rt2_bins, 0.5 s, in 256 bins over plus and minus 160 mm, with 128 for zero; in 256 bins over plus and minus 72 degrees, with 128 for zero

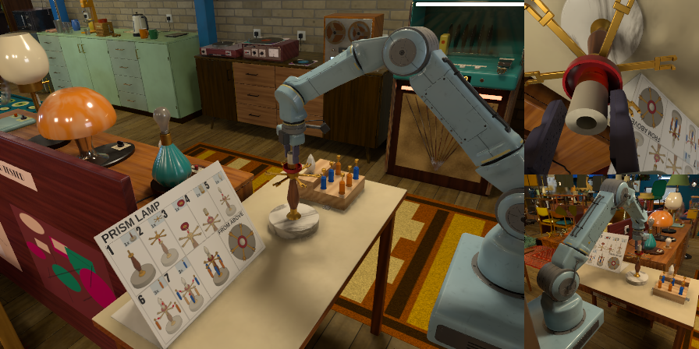R 649 -53 249, -1 0 -100, -85 53 0, 41. Camera 114 850 760, 52 -71 -47, -82 -56 -6

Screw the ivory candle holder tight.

0 128 119 128 128 128 191 109
